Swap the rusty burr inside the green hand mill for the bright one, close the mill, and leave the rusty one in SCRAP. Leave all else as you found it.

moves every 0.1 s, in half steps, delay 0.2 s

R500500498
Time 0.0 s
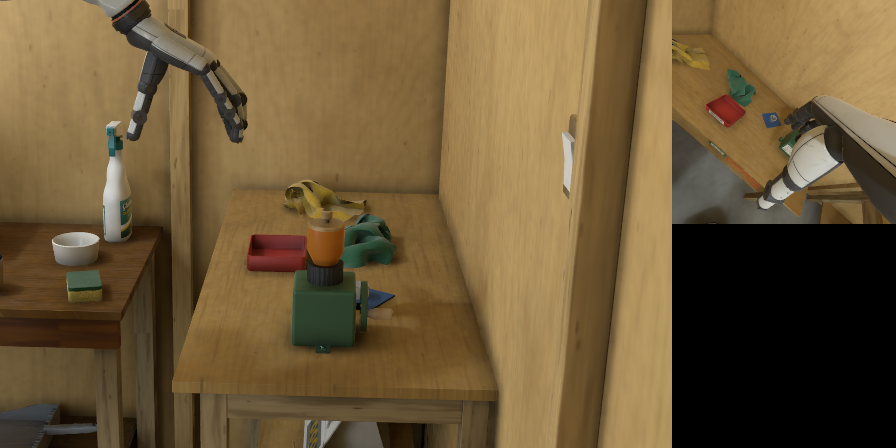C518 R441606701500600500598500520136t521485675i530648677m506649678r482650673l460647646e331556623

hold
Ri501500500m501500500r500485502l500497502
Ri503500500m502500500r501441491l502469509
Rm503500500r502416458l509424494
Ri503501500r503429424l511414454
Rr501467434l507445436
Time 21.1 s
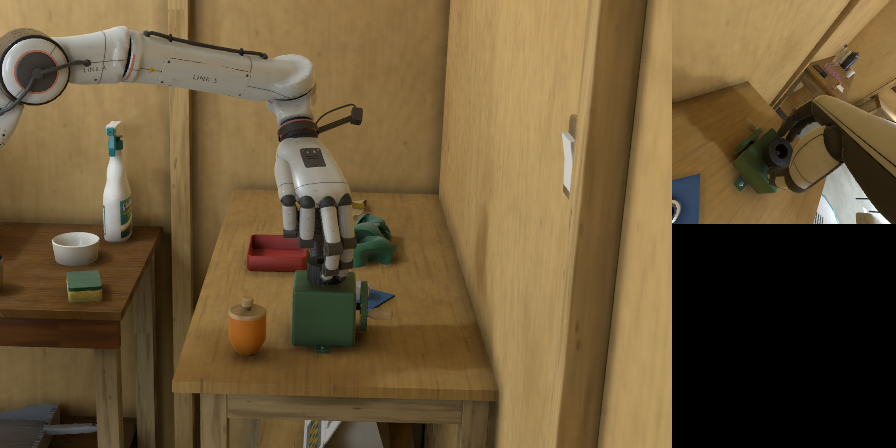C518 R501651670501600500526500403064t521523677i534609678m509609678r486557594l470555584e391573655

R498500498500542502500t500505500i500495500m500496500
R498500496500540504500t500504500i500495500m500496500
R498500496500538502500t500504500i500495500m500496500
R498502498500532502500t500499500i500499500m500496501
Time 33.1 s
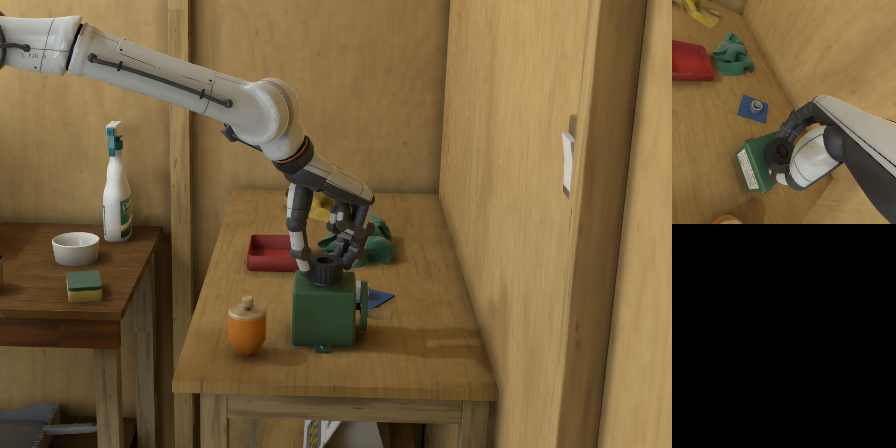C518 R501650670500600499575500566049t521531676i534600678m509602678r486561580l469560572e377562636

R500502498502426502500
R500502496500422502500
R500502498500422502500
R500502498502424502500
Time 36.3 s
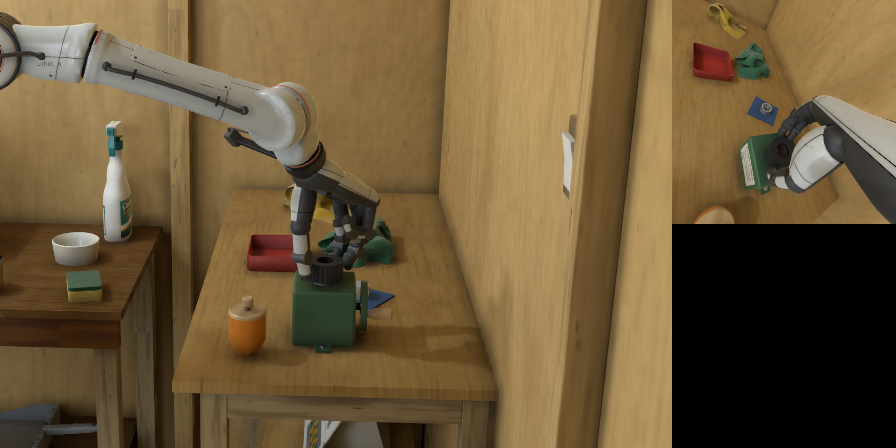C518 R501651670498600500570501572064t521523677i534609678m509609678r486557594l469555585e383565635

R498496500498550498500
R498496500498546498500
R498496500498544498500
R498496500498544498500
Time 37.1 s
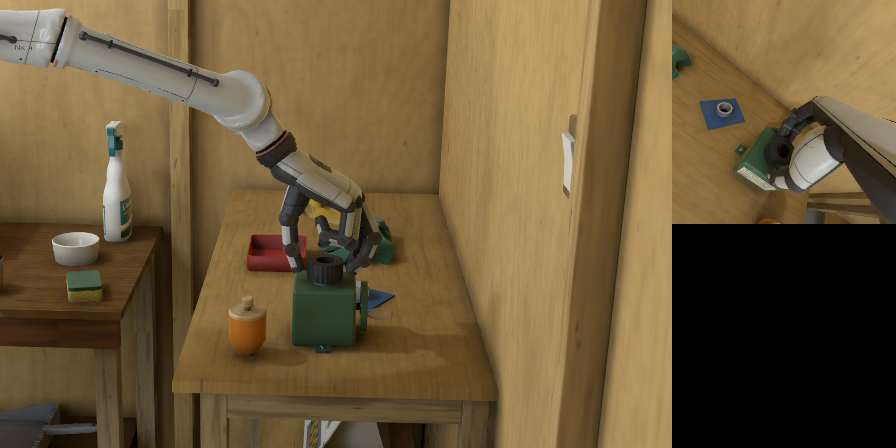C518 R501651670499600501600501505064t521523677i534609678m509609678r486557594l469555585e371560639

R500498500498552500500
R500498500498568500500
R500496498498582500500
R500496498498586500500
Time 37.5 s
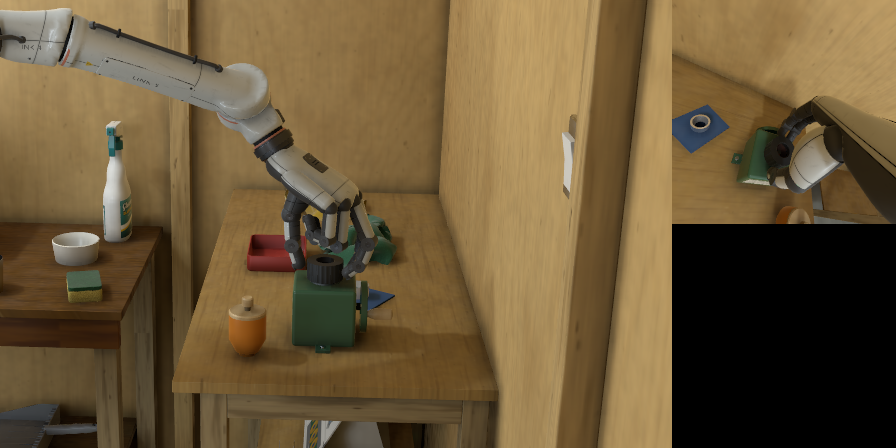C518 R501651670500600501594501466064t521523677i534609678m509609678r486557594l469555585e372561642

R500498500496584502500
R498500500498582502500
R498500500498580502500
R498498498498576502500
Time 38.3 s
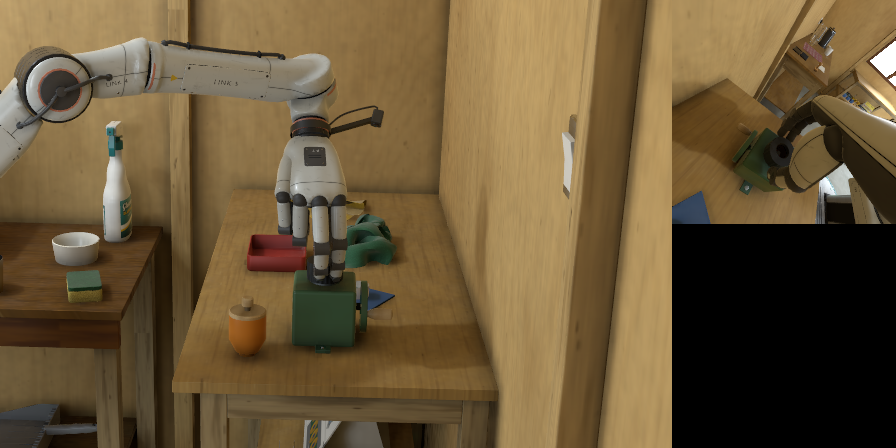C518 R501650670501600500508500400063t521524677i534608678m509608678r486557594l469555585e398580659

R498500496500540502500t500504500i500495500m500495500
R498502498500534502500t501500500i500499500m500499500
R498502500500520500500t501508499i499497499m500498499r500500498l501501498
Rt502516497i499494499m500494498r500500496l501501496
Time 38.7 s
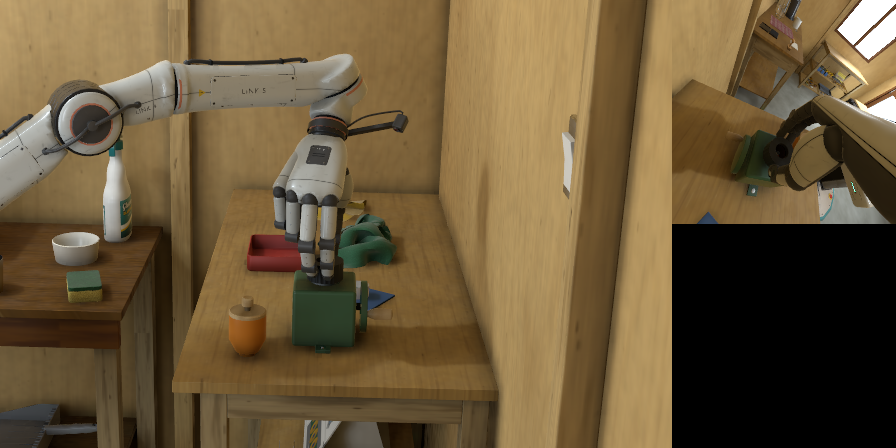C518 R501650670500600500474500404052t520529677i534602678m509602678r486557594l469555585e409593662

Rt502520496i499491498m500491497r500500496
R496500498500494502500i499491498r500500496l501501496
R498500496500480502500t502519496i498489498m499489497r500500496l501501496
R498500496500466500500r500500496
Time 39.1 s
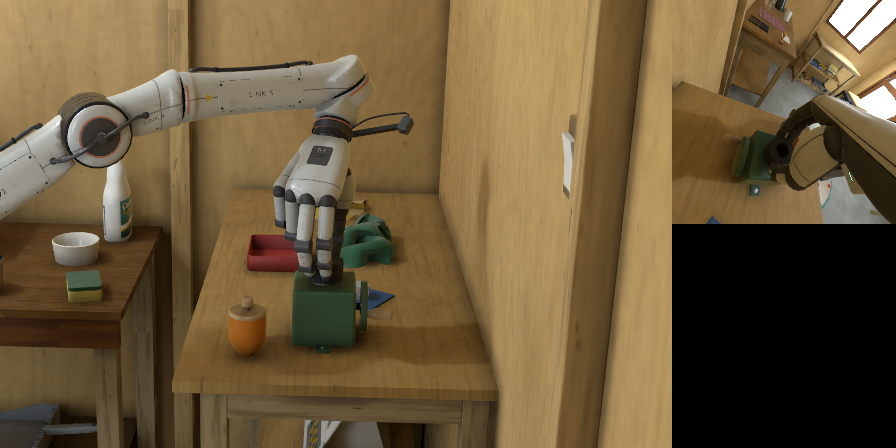C518 R501651670500600499469499405050t521531676i534602678m509602677r486557590l470556581e412598663

R498500498500460498500t501520496m500490498r499501496l500501497
R498500498502460498500t500520496i499490498m500491498r499501496l500501497
R498500498500460500500
R498500498500448500500r500501496l500501497
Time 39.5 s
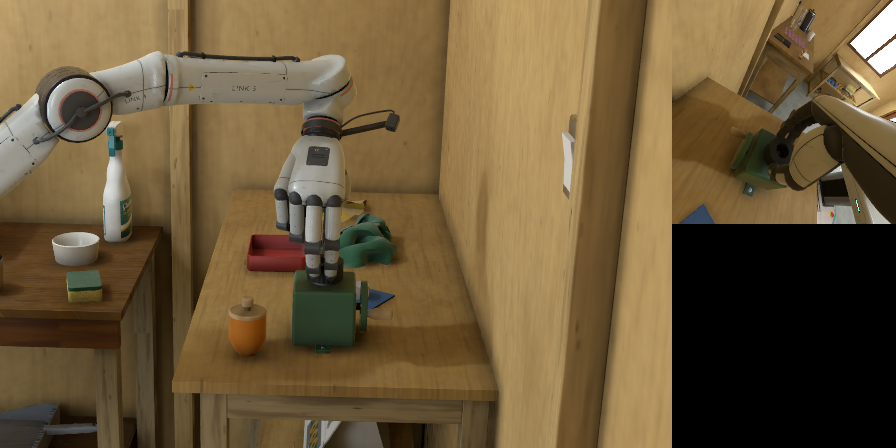C518 R501651670500600499494499400049t522530676i533601678m508601677r486558585l470558577e405588661

R498500500500432498500
R496500500500424498500
R498500498500420498500r500502498l500501498
R498500498502418498500
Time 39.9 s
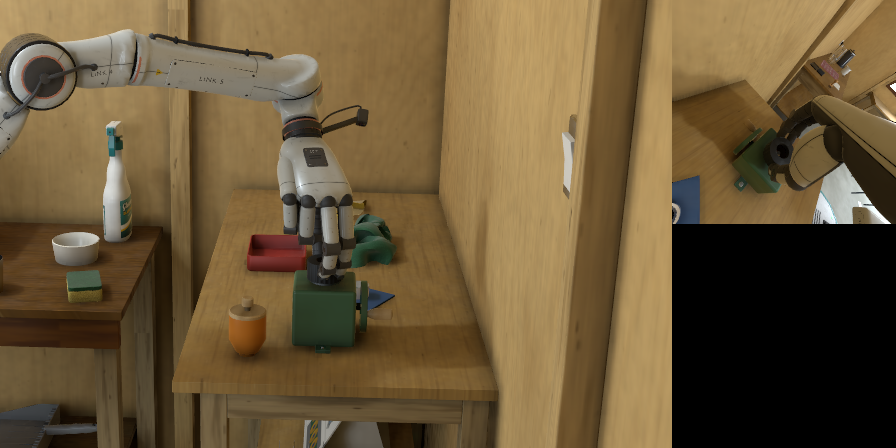C518 R501651670499600499537500407049t522530676i534601678m508601678r486559581l469559574e393575657

R496500498502416498500
R496502498502414498500
R496502498502418498500
R496502498502432498500
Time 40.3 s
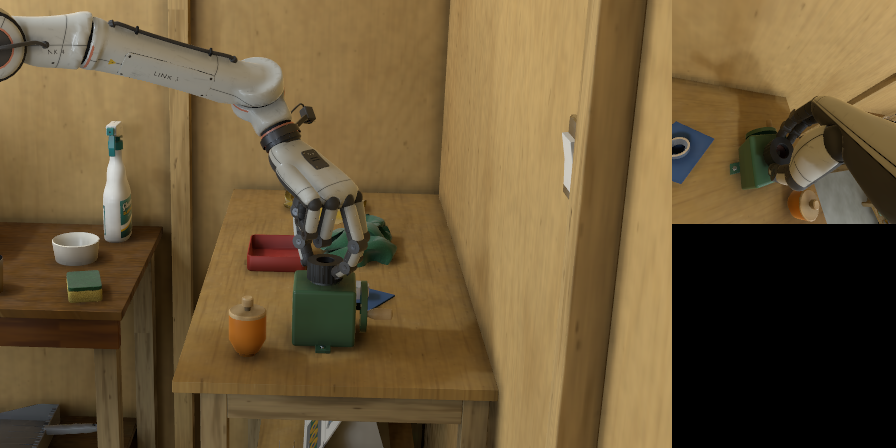C518 R501650671499600499584501446049t521530676i534601678m508601678r486560579l469560572e379564648

R496502498502446498500
R496502498502450498500
R496502498502452498500
R498502498502454500500
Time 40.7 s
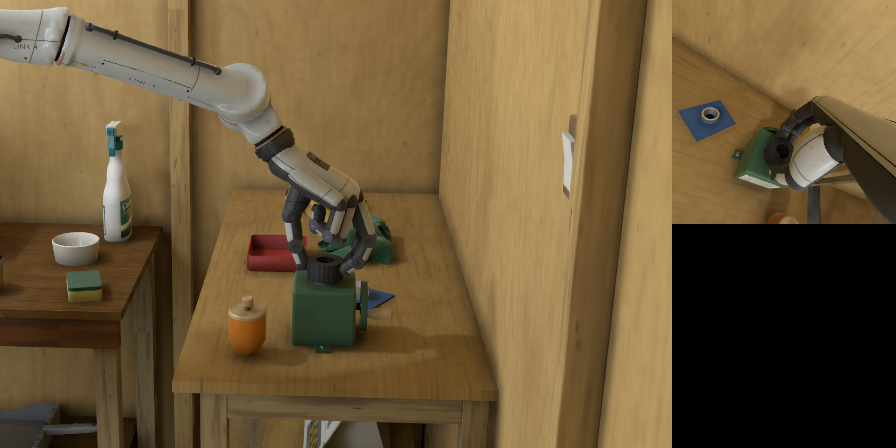C518 R501650671499600499600501493049t521530676i534601678m508601678r486560579l469560572e372560641

R498502498502454500500
R498502496502454500500
R498502496502454500500
R498502498502454500500
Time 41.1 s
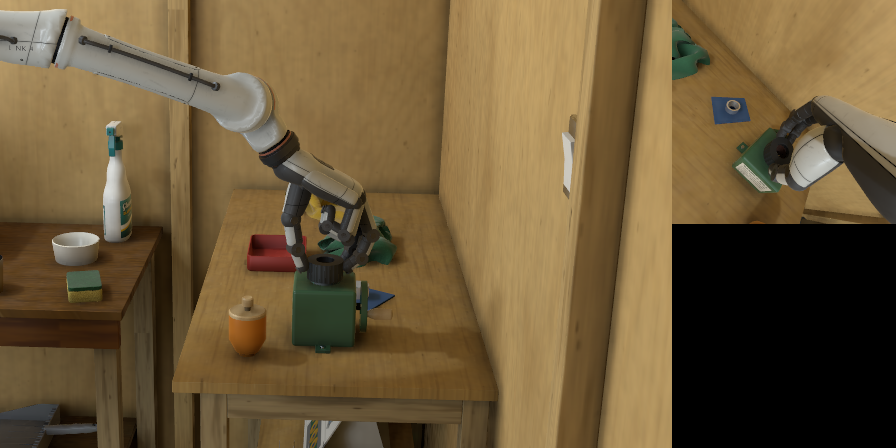C518 R501650670500600499596500528049t521530676i534601678m508601678r486560579l469560572e372560638

R498502498502450500500t500520496r499501500
R498502498502446500500
R498502498502444500500
R500502498502440502500
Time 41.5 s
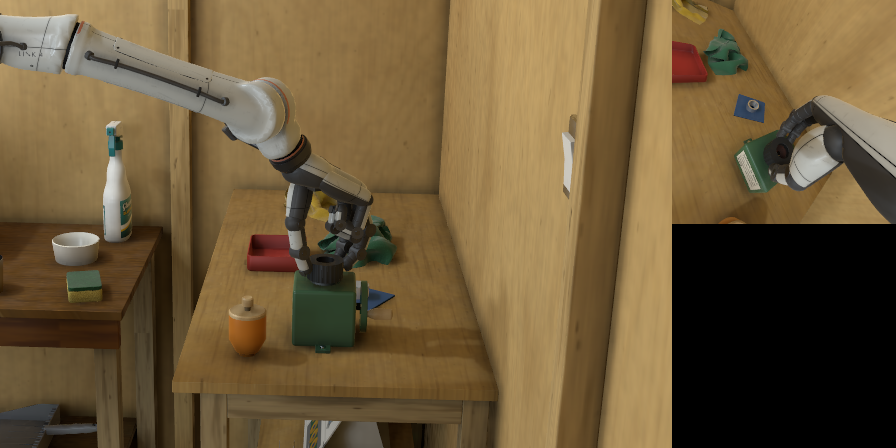C518 R501650670500600499579500561049t521530676i534601678m508601678r486561579l469560572e376562636

R500502498502432502500
R500502498502424502500
R500502498502422502500
R500504498500422502500
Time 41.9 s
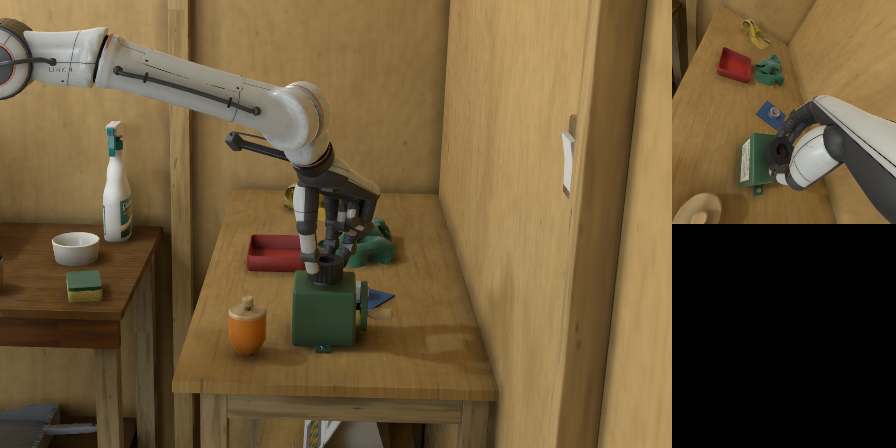C518 R501650670501600499548500588049t521530676i534601678m508601678r485561579l469560572e387567634

R500504498500426502500
R500504498500438502500
R500504498500450504500
R500504500500454504500
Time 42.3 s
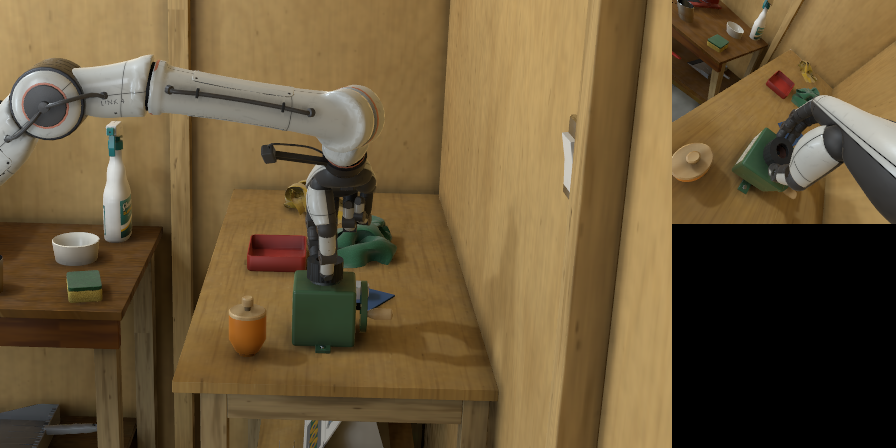C518 R501650670502600500485500599049t521530676i534601678m508601678r485561579l469560572e405580634

R500504498498454502500
R500504498498464502500t499511498i499495499m500495499
R500504500500480502500t500501500i500499500m500499500
Rt500499500i500501500m500501500
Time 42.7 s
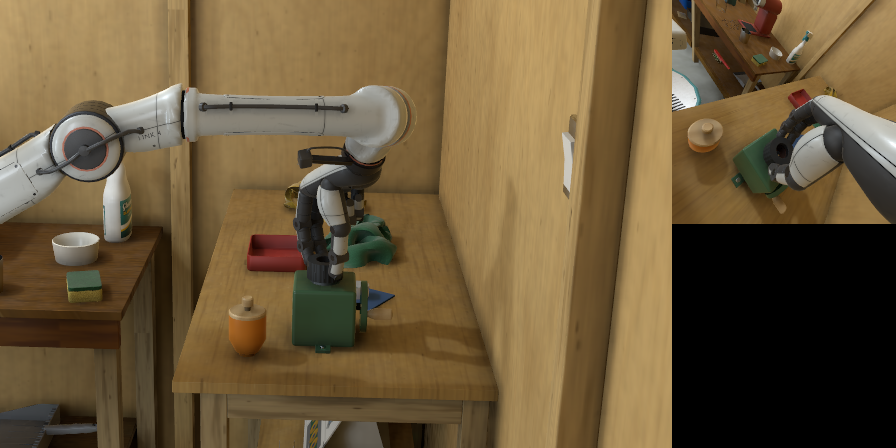C518 R501650670501600500456500590049t522531676i534601678m508601678r485561579l469560572e417596636

Rt499498500i500501500m500501500
R498502498498500502500t499498500i500502500m500502500
Rt499498500i500502500m500503500
Rt499495500i500505500m500507500r500499502l500499502
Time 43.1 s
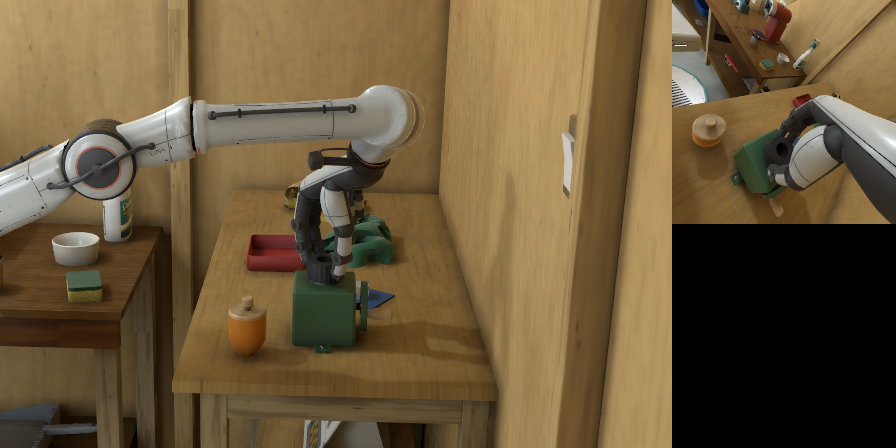C518 R501651670500600500448500586054t522528677i534603678m508603678r485561579l469560572e421602637

Rt499496500m500505500r500499506l501497508
Rr501495507l501498505
R496498500500508500500r500498508l501498508
R496498500500526500500r500500505l501499506
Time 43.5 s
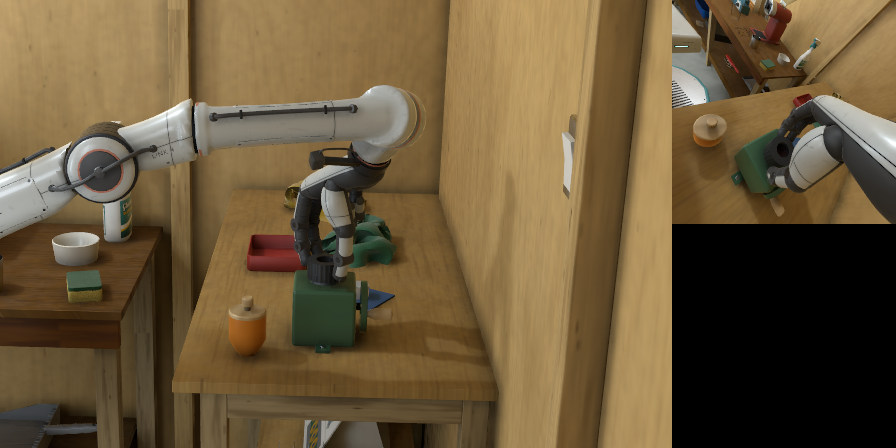C518 R501651670500600500448500586063t521524677i534608678m508609678r486560582l469558575e421604637

R498498498500540498500r500501505
R498496498502544498500r500500503
R498496500502544498500r500500503l501499501
R500496498500554496500r500499502
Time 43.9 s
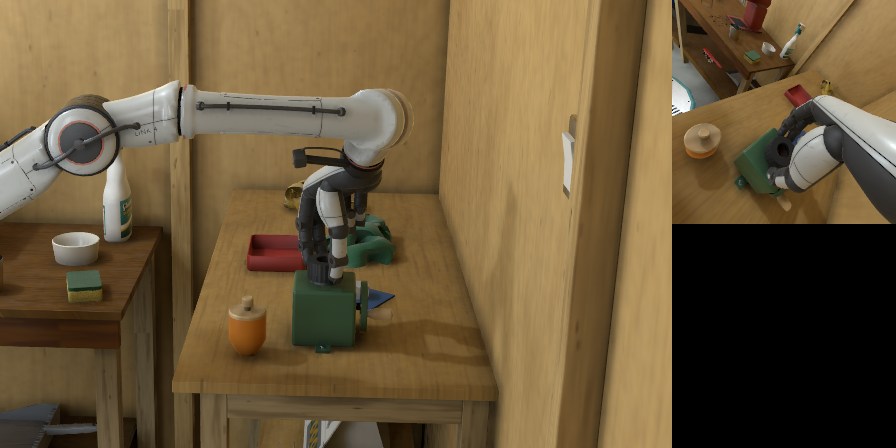C518 R501651670499600499467501594064t521523677i534609678m508609678r486558591l470556583e415593636

R498496498500568496500l500500501
R496496498502576496500
R498496500502578496500
R498496500500580496500
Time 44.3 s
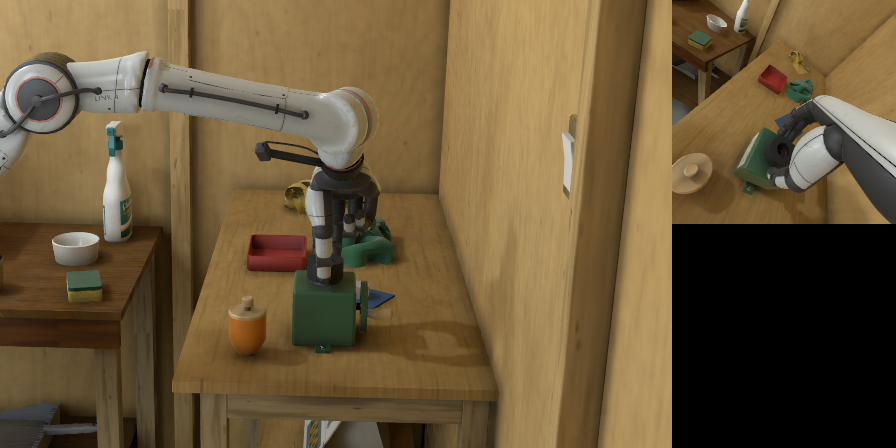C518 R501651670498600499512501599064t521523677i534609678m508609678r486557594l470555585e402578634

R498496500500578496500
R498494500500566496500
R498496498500558496500
R498498500498556496500
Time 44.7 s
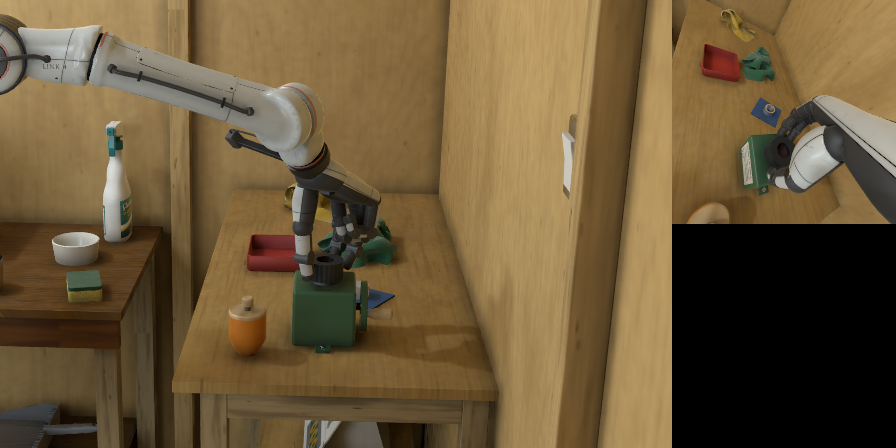C518 R501651670498600500565501576064t521523677i534609678m508609678r486557594l469556585e385566635

R496496500498554496500
R498496500498548498500
R498496500498546498500
R498498500498546498500
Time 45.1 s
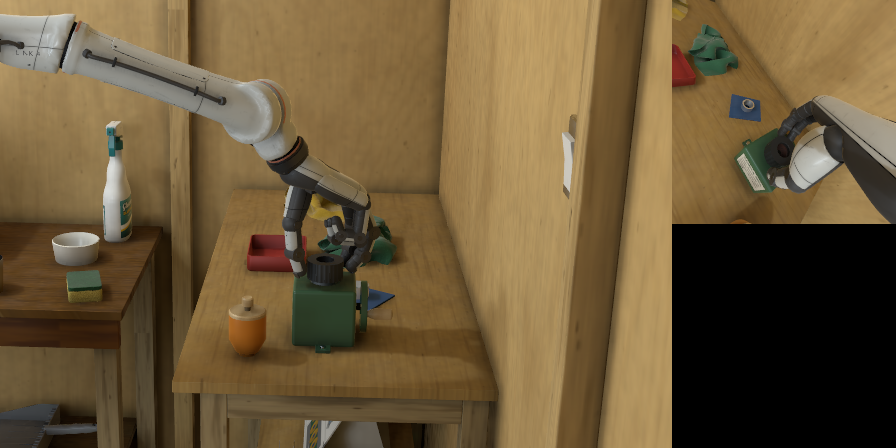C518 R501651670499600500590501544064t521523677i534609678m508609678r486557594l469556585e375561636

R498496500498544498500
R500496500498546498500
R500496500498548498500
R498498500498548500500
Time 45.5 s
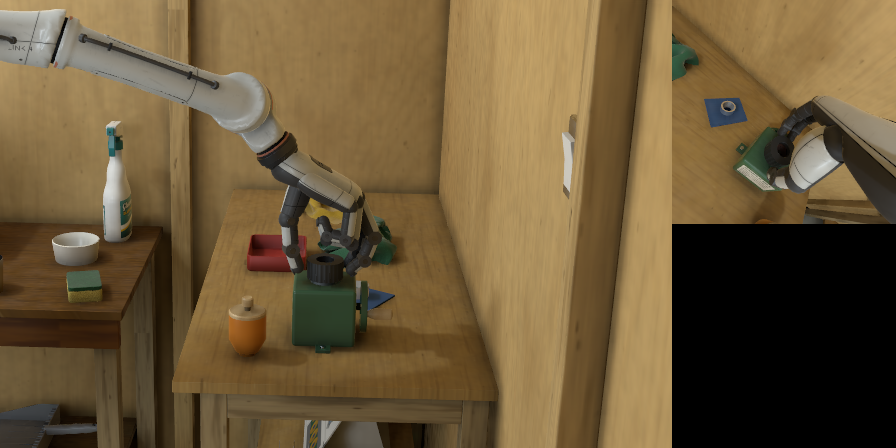C518 R501651670499600500599501511064t521523677i534609678m508609678r486557594l469556585e371560639

R498498500498548500500
R500498500498558500500
R500496498498576500500
R500498500498584500500
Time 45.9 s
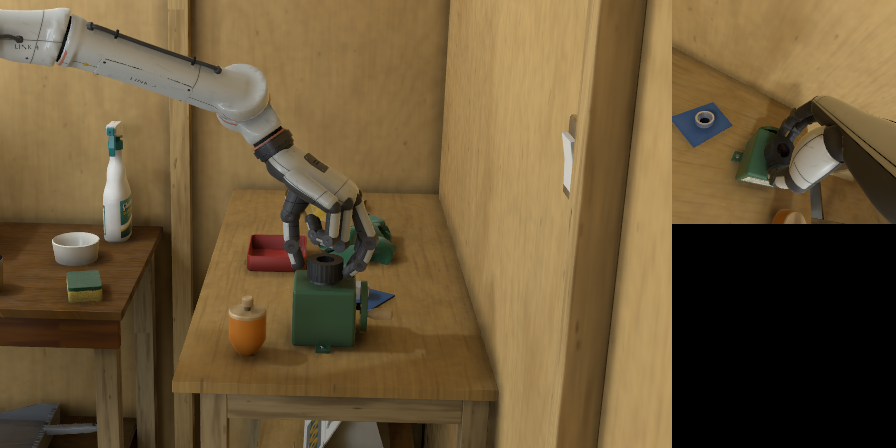C518 R501651670499600500596501473064t521523677i534609678m508609678r486557594l469556585e372560642

R500498500498586500500
R500498500498584500500
R498500500498580502500
R498500498498578502500
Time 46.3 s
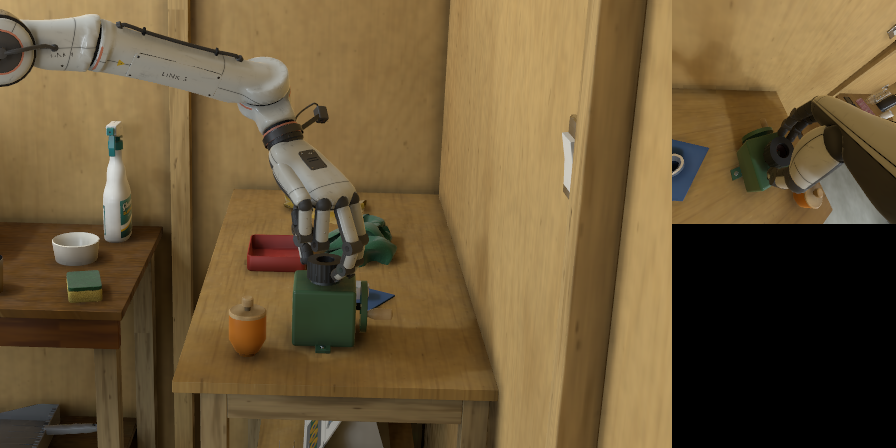C518 R501651670501600501562500421064t521523677i534609678m508609678r486557594l469556585e381566649

R500500498498574502500t500503500i500498500m501498500
R498500500500562502500t500505500i500495500m501495500
R498502500500548502500t500505500
R498500498500540502500t500505500i500495500m500495500
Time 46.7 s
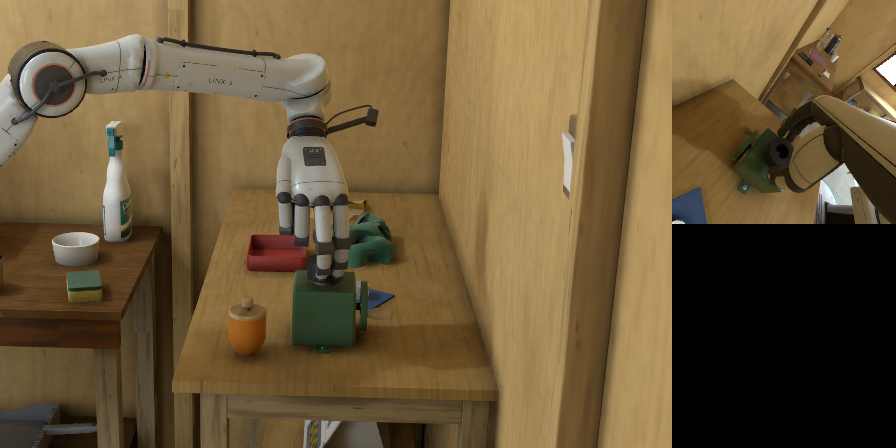C518 R501650670501600500515500401063t521524677i534608678m509609678r486557594l469556585e397578658

R498502496500540502500t500504500i500495500m500495500
R498500496500540502500t500499500i499500500m500495500
R498502498502530502500t501507499i499498500m500497499r500500499l501500499
Rt502520496i499493498m499493497r500500496l501500496
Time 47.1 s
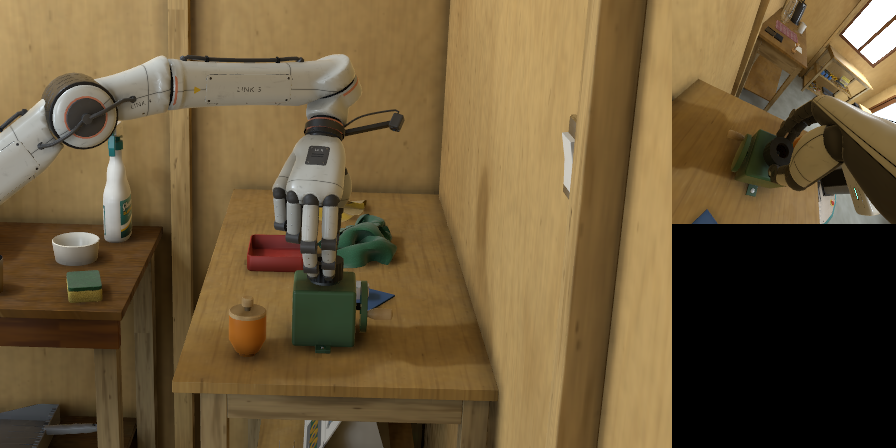C518 R501650670501600499478499403053t521528677i534602678m509603678r486557594l469556585e407590661

Rt503531492i499486497m499487495
Rt503531492i499486497m499486495r500500496l501501496
R496500498500490500500t503531492i498485497m499485496r500500496l501501496
R498498498500474500500r500500496
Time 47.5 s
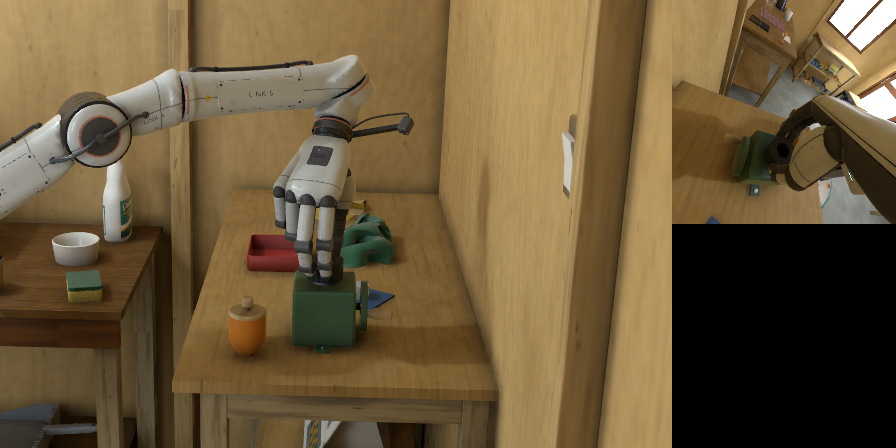C518 R501651670500600500469500405050t521531676i534601678m509602677r486557590l470556581e412598662

R498498498500464500500r500501496l500501497
R498498498500460500500t501531492r500501496l500501497
R498498498500460500500
R498498498500454498500r499501496l500501497
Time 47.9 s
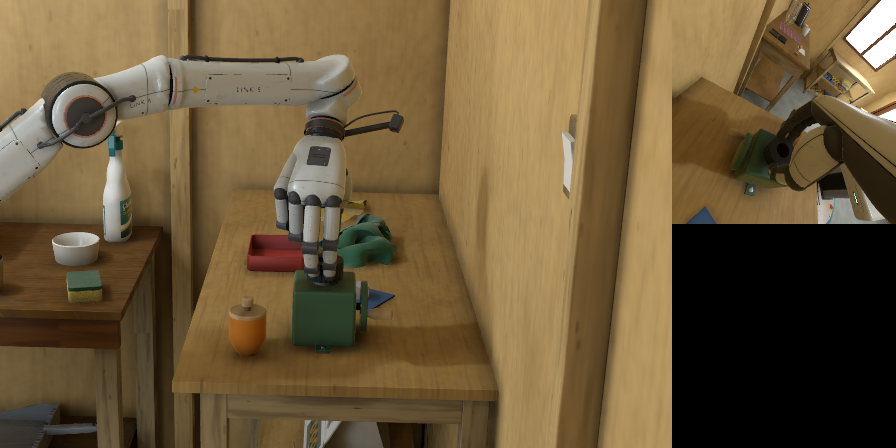C518 R501651670499600500489500401049t522531676i533601678m508601678r486557585l470557577e407590661

R498498498500440498500
R498498498500430498500
R498498498502424498500t501531492r500502498l500501498
R498498498502416498500
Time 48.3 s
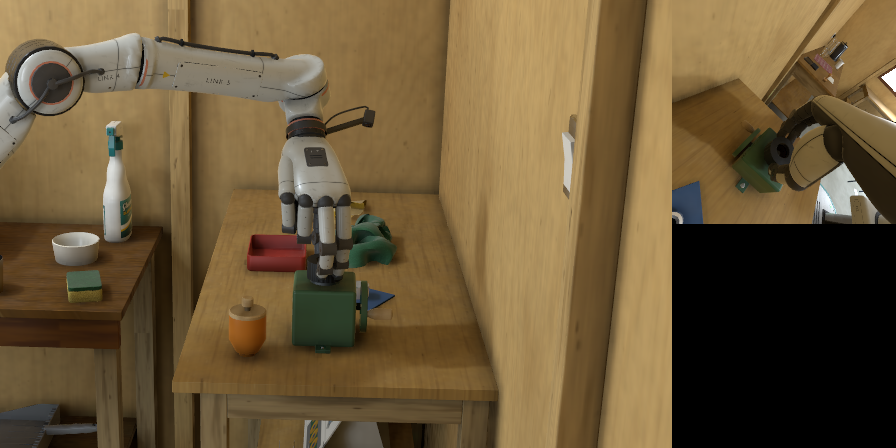C518 R501651670499600499529500404049t522530676i533601678m508601678r486558581l469559574e396577658

R496496498500414498500
R496496498500412498500r499502499
R496496498502412498500
R496496496504426498500
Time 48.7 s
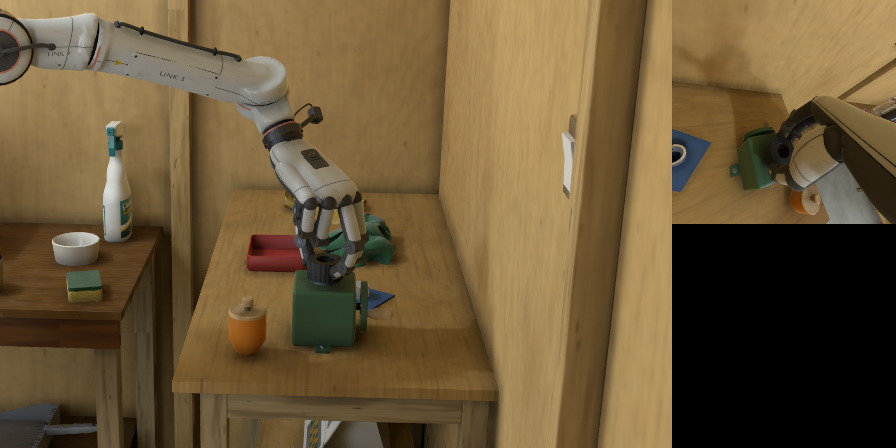C518 R501650671499600499574500433049t521531676i533601678m508601678r486560580l469560572e380565649

R496496496504440498500
R498496498502450498500
R498496498502452498500
R498496498502452498500
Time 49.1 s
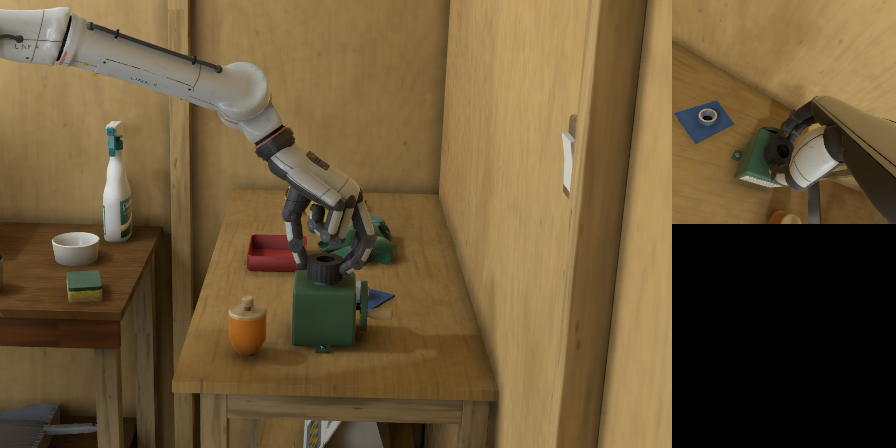C518 R501650671499600499599501489049t521531676i533601678m508602678r485561579l469560572e372560641

R498496496502454500500
R498496496502454500500
R498496496502454500500
R498496496502454500500
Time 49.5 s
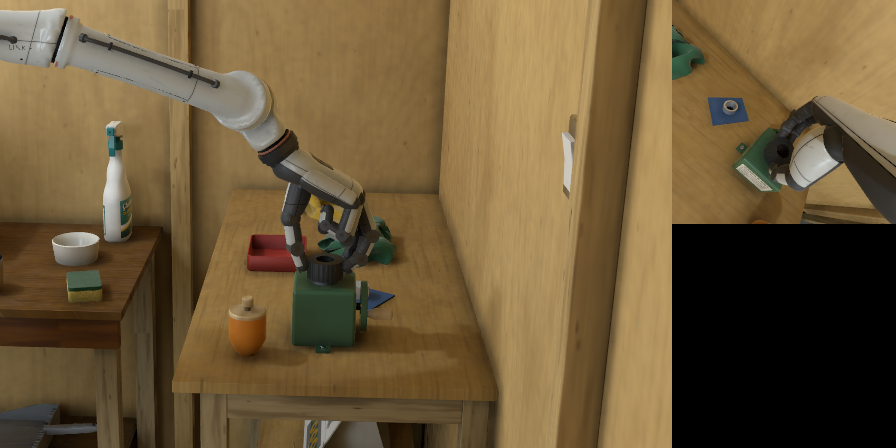C518 R501650671500600499598501520049t521531676i533601678m508602678r485561579l469560572e371560638

R500496496502452500500
R500494498502448500500
R500494498502446500500t500531492m500485495
R500494498502444500500
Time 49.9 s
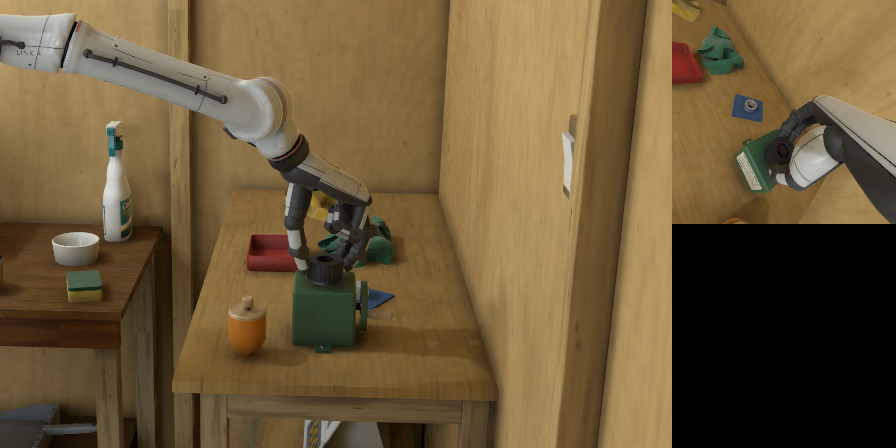C518 R501650670500600499582501557049t521531676i533601678m508602678r485561579l469560572e375561636

R500494498502436502500
R500494498502428502500
R500494498502424502500
R500494498502424502500
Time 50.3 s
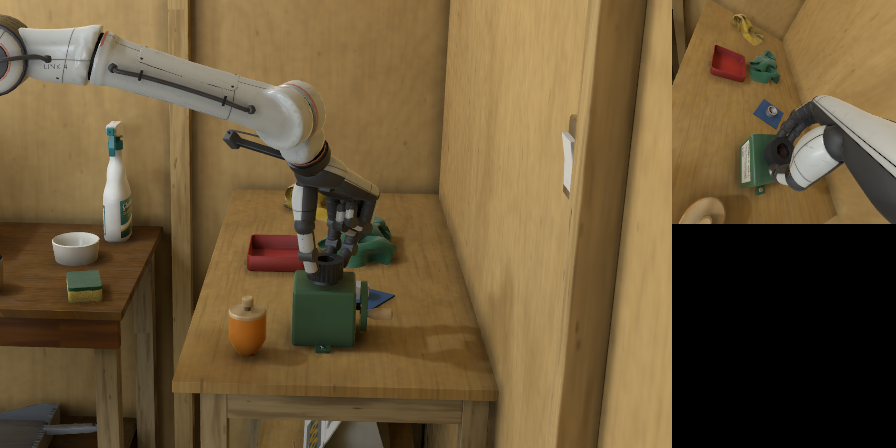C518 R501650670500600499547501588049t520530676i533601678m509602678r485561579l469560572e385566634

R500494498500424502500
R500494498500432502500
R500494500500448502500
R500496500500458504500
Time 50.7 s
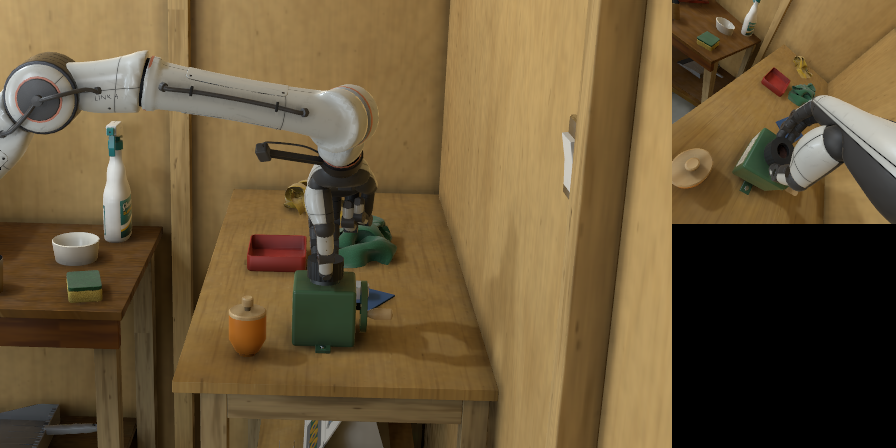C518 R501650670501600500492500600049t520531676i533601678m509602678r485561579l469560572e402578634

R498498500500458504500
R498500498498458502500t504531492
R498500500498468502500
R498498502500484502500
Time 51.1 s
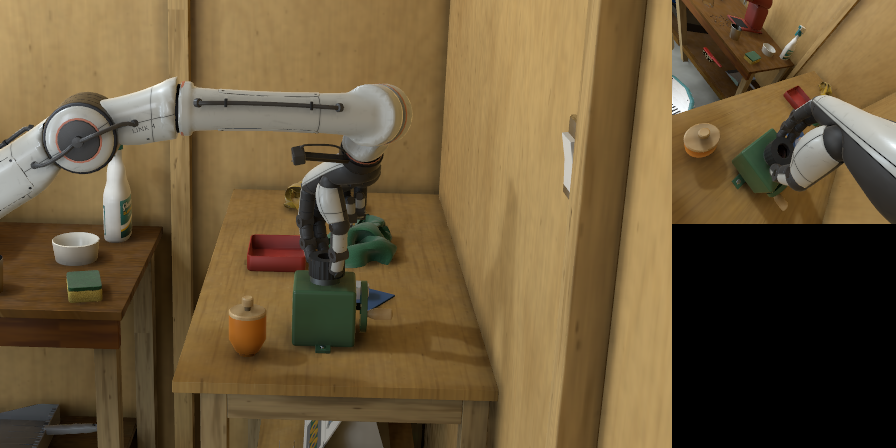C518 R501649670501600500459500591049t519531676i533601678m509602678r485561579l469560572e415593636

hold
hold
hold
hold
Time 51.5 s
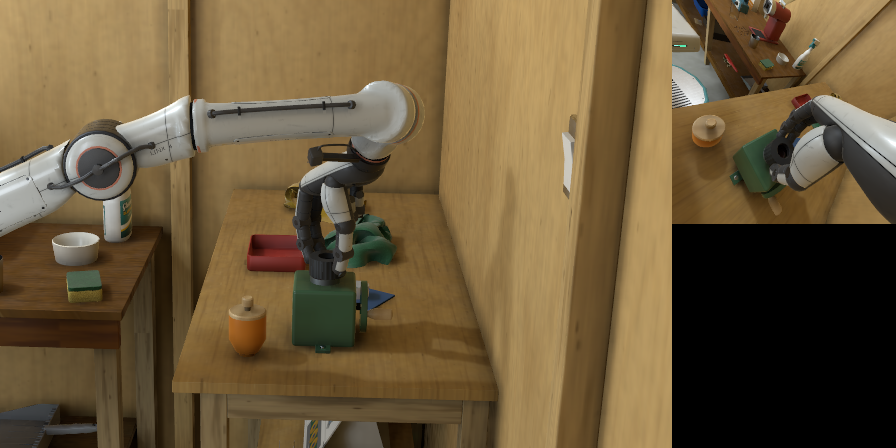C518 R501649670501600500449500586049t519531676i533601678m509602678r485561579l469560572e421602637

R496482498500502500500
R494466500500504500500
R489462511500508500500
R482468525500514500500
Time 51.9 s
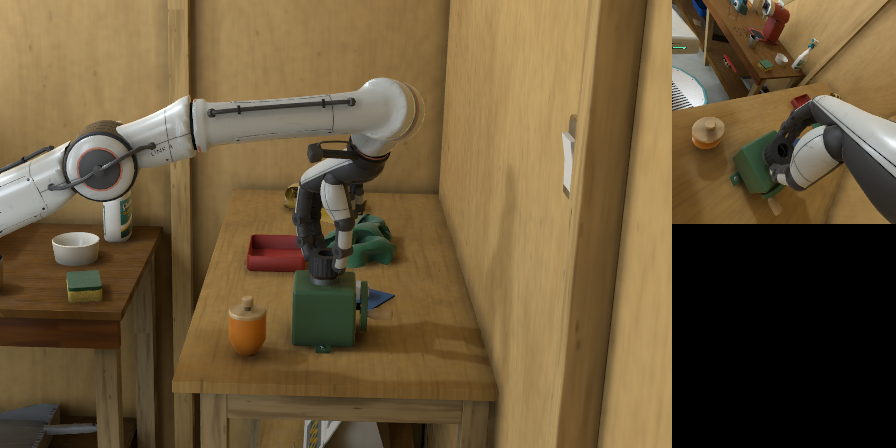C518 R501648670500600500449500586049t519531676i533601678m509602678r485561579l469560572e421603637

R475476538500520500500t504531492
R469484546500526500500
R466496552500530498500
R464506558502536498500
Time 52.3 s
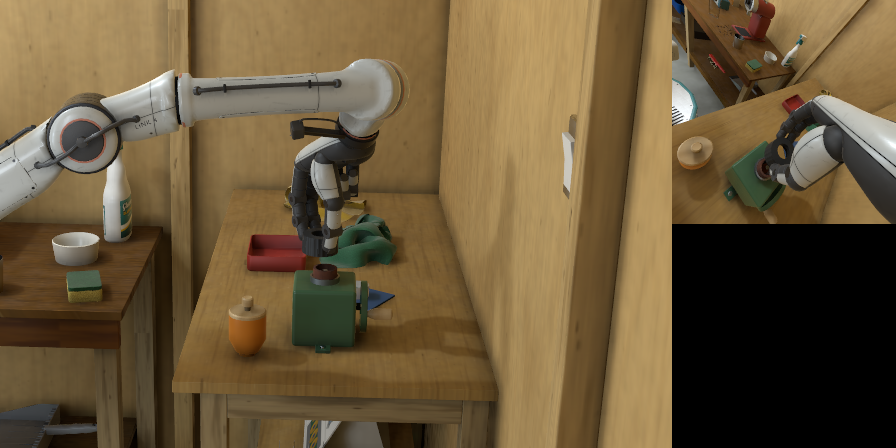C518 R497641677499600500461500592049t520531676i533600678m509602678r485561579l469560572e415593638

R464516560502540498500
R466526556502542498500
R467536550502544496500
R471546542502542496500
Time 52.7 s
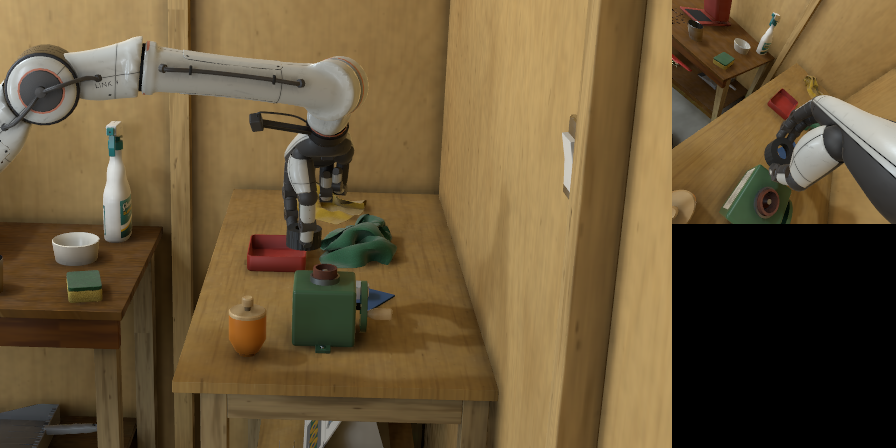C518 R490644690499600499487501599049t520531676i533600678m509602678r485561579l469560572e400577641

R476554534502540496500
R482562527502540498500
R485568519502538498500
R489574513500536496500
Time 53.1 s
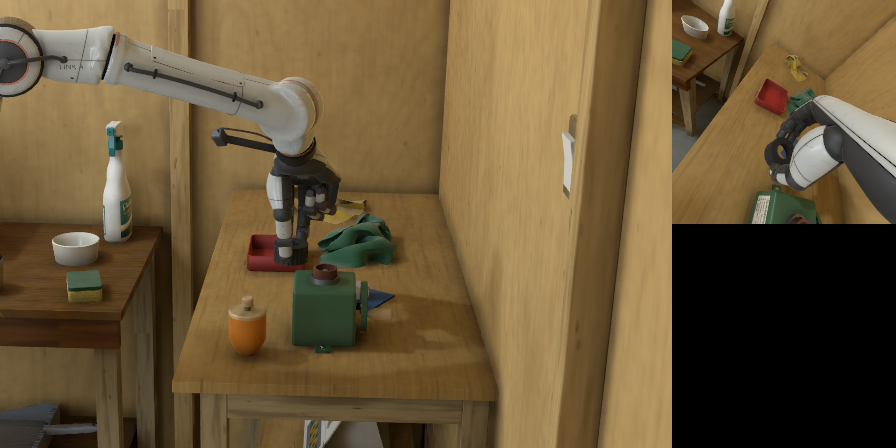C518 R486653698499600499515501599049t520531676i533600678m509602678r485561579l469560572e387568642

R493570508500530496500
R496558502502520498500
R498542498502510498500
R498526498
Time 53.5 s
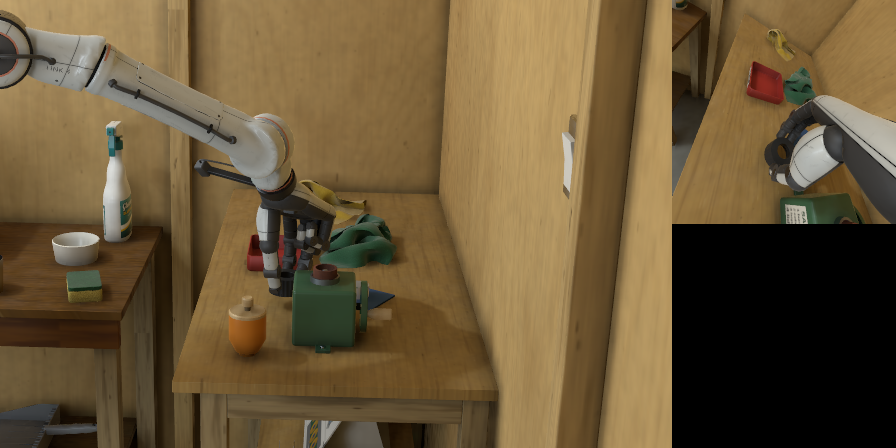C518 R483669702499600499541501591049t520531676i533600678m509602678r485561579l469560572e383565644

R498516498
hold
R498502498
hold
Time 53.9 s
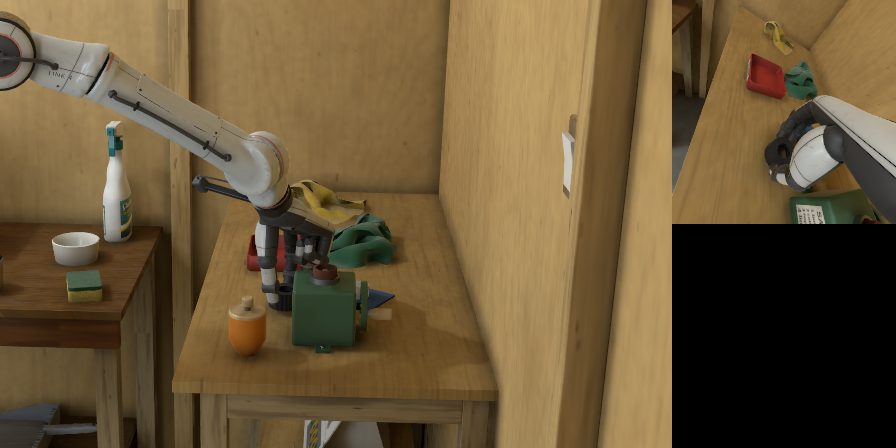C518 R483676702500600500545500589049t521531676i533600678m509602678r485561579l469560572e384566644

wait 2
Rt502519496i499492498m500490497
Rt500503500i500499500m500498500
Rt500499500i500501500m500501500
Rt500499500i500501500m500501500
Rt500499500i500502500m500502500
Rt500498500i500503500m500502500
Rt500495500i500506500m500506500r500498503l501498503
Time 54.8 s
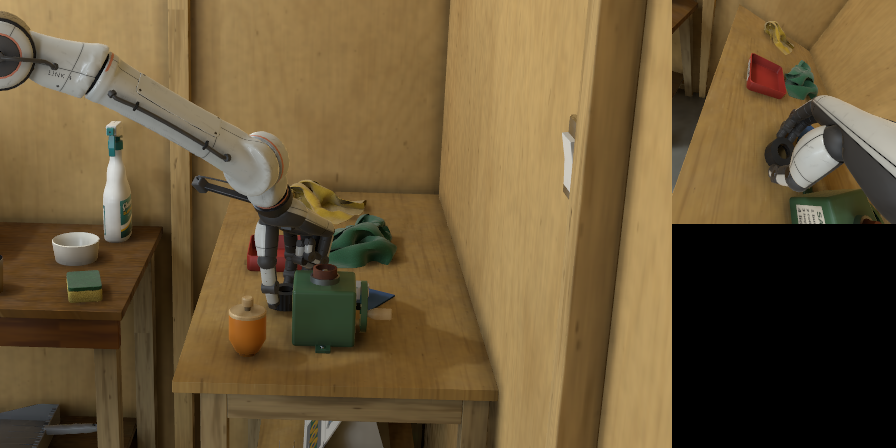C518 R483676702500600500545500589053t520529676i534602678m509604678r485561579l469560572e384566644

Rt501495500m500505500r500498505l500498505
Rt501497500m500502500r501496507l501497508
Rr500498508l501498507
R498492498t500499500i500502500m500501500r500500506l501500504
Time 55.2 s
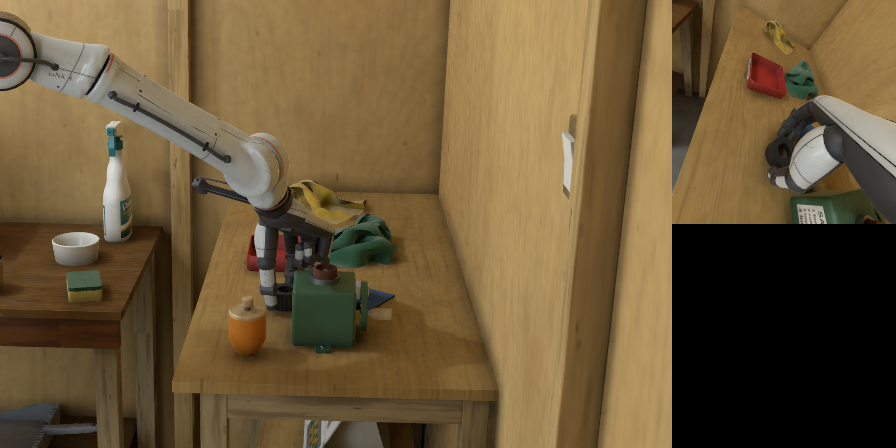C518 R483676702500600500545500589063t521524676i534608678m509610678r486559583l469558576e384566644

R498474498r500500506l501500502
R500452498r500500503l500500502
R502438496r500500503l500500502
R503432490t500505500i500496500m500495500r500500502l501499503
